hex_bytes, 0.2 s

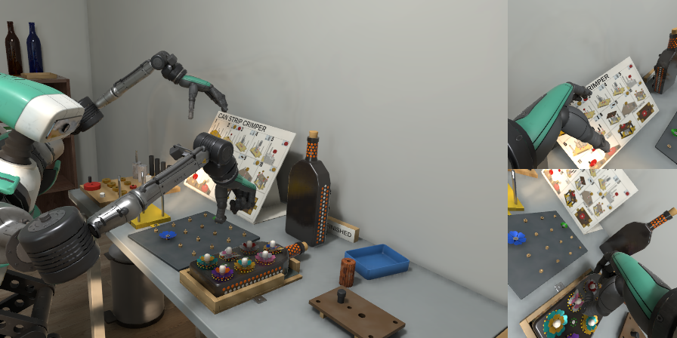R -38 421 948, 0 100 -1, 43 0 90, 25, tips 17 19 106, 17 75 108, 7 43 74, -10 40 66, -22 39 60. L -139 259 1438, 28 93 -23, -92 19 -34, 96, tips 15 12 123, 21 -106 124, 4 -106 125, -13 -107 122, -28 -104 102. Base. Camera 555, 1 30 95, 100 -4 0

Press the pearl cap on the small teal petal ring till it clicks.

9AD9247E98017FB8ECBD8800800800800800800800800800800800800800800800800800800800800800000800800800800800800800800800800800800800800800800800800
